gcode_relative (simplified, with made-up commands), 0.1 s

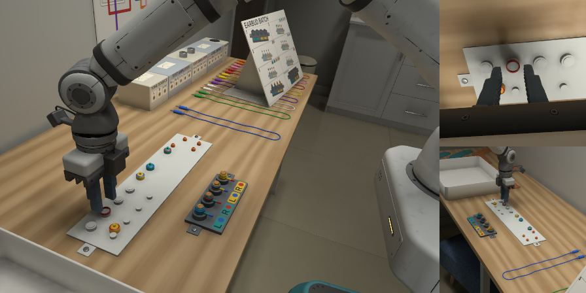R 679 206 44, 0 0 -100, -8 -100 0, 28. Base. Camera 375 597 464, 20 -83 -52, -95 -29 10

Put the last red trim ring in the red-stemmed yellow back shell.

G91 G1 X-0.4 Y0.1 Z-0.3
